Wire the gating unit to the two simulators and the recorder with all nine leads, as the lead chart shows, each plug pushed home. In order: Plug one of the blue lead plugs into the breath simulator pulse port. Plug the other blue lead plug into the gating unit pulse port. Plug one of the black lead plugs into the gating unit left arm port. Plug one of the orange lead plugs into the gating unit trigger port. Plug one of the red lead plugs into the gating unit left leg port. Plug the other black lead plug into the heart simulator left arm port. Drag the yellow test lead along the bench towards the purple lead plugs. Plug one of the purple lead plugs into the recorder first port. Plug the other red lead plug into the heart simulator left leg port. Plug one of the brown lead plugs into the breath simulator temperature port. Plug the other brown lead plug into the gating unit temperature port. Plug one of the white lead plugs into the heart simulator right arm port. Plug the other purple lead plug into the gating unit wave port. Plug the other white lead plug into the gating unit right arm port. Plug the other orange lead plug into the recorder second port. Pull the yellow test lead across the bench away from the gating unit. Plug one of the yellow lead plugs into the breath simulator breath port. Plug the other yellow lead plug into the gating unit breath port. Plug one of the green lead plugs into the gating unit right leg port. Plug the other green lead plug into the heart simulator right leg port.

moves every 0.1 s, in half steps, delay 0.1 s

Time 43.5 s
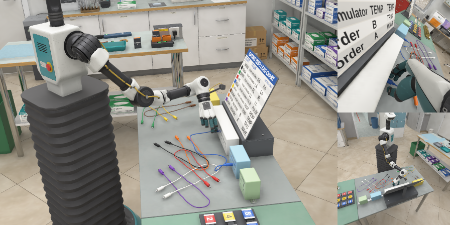C526 R539729670511599501514500401023t515528624i523566625m506567625r490541563l478540557e456683662

R458474507500446503500t500501500i500499500r500500502
R463484506498438504500r500500502l501500501
R467486508498436504500
R470488508498436504500l500499501
R470490508497438503500l500499501
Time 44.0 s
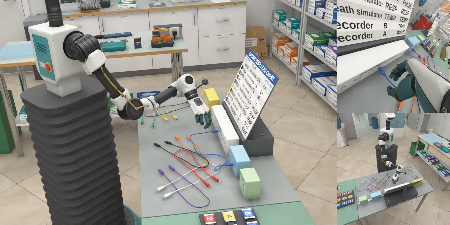C526 R530725672506600505561500420021t515529624i523565625m506565625r490541566l479540559e444691648

R470492508497438503500
R468492509498436501500
R468492509498436501500
R468494509497438503500
R469494511497438503500
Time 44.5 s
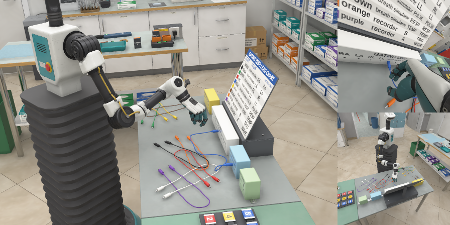C526 R522724673502600504593500464021t515529624i523565625m506565625r490541566l478539560e436692631

R468494512498438501500
R464496513497436500500
R460496511497436500500
R452496512497438500500
R447496515497448500500
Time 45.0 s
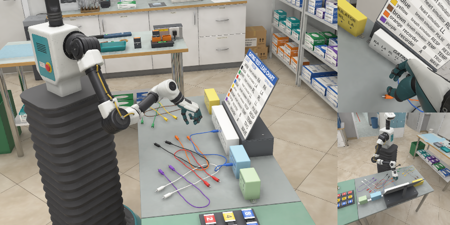C526 R513723676500600501598500518021t515529624i523565625m506565625r490541566l478539560e434685612

R442498516498466501500
R452498515500484500500
R473498508
hold
R500498503
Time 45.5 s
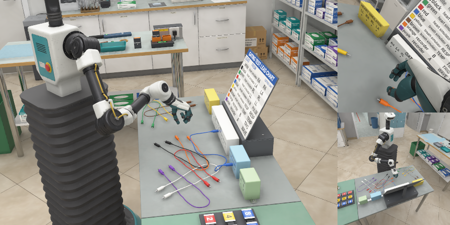C526 R504723678501600500594499533021t515529624i523565625m506565625r490541566l479539560e429684608

hold
hold
B497496494
B492489483
B488482472
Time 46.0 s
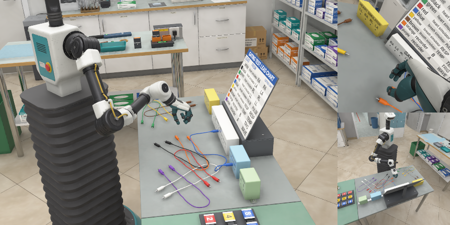C526 R504723674500600500595500531021t515529624i523565625m506565625r490541566l479539560e428684604

B485478466
B484478467
R497496500 B488483475
B494491487
R498494515498500501500
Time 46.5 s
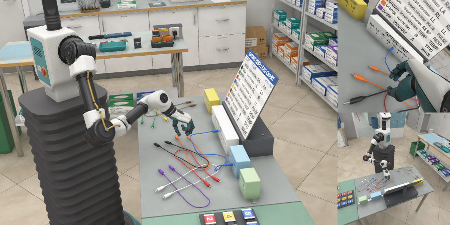C526 R504724646500600501598499522021t515529624i523565625m506565625r490541566l478539560e421684588

hold
hold
hold
hold
hold
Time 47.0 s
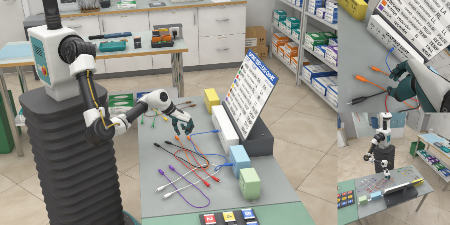C526 R505723649500600500598500522021t515529624i523565625m506565625r490541566l478539560e422683588

hold
hold
hold
hold
R485500507501486502500
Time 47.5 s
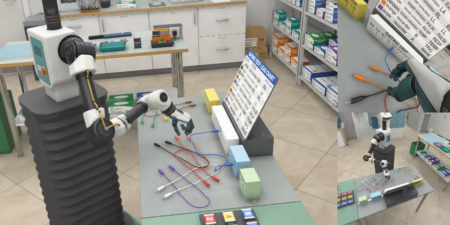C526 R504723649500600500598500522021t515529624i523565625m506565625r490541566l479539560e422684588

R472502511503470500500
R464504513504452502500
R462506514507442502500
R465508515507436505500
R468512515507438505500
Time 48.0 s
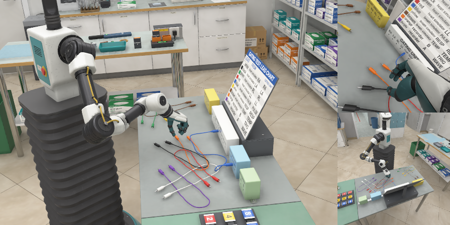C526 R496725651497600503581500558021t515529624i523565625m506565625r490541566l479539560e426670575

R475514514505450503500
R481516511504466502500
R488512508503482503500
R494504505
hold
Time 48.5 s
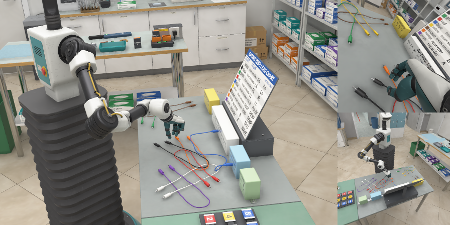C526 R492728653494600505563500577021t515529624i523565625m506565625r490541566l479539560e429665572

R500498503500500500500
hold
R491502508
R477508520
R471520525500498500500
R476530524
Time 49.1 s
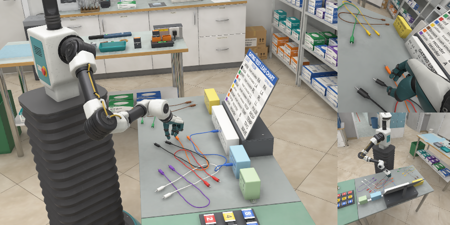C526 R489730655494600505563500578021t515529624i523565625m506565625r490541566l479539560e424672575

R483536517
R492534509
R498530504
R500524503
R500514503
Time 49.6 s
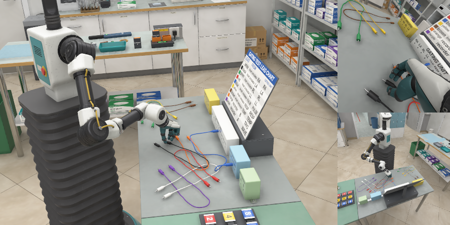C526 R486738658494600505562500578021t515529624i523565625m506565625r490541566l479539560e416681583

R500504503
hold
Rm500501501
hold
Rt500504500i500496500m500496501
hold
Rt500504500i500496500m500495500
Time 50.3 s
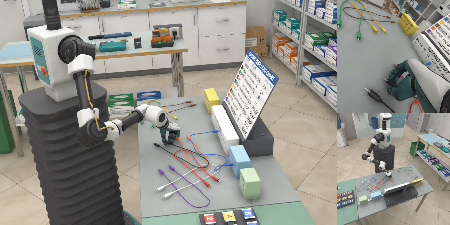C526 R487739658494600506562499578015t515531624i523562625m506562625r490541566l479539560e416681583

Rt500504500i500496500m500495500
Ri500496500m500495500
R500500500t499499500i500495500m500501500
Rt500501500i500499500m500499500
Rt501510497i499497499m500496498r500500499l500500499
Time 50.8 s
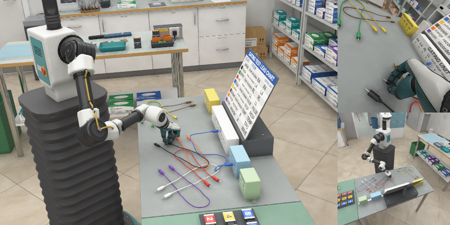C526 R487739658494600505562499578011t515532625i524557626m506558625r490541566l479539560e416681583

Rt502519493i499494497m499491496r500500497l501500497
Rt502523491i498490496m499489495
Rt502521492r500500497l501501497
Rr500500497
Rr500500497l500500498
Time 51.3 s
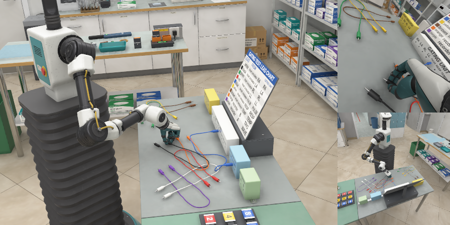C526 R487739657494600505563500578007t516536624i523557625m506557625r490540562l479540556e416681583

Rr500500497l500500498
hold
Rr500501497l500501498
R500498503
R500486503
R505470503500502500500r500501498l500501498
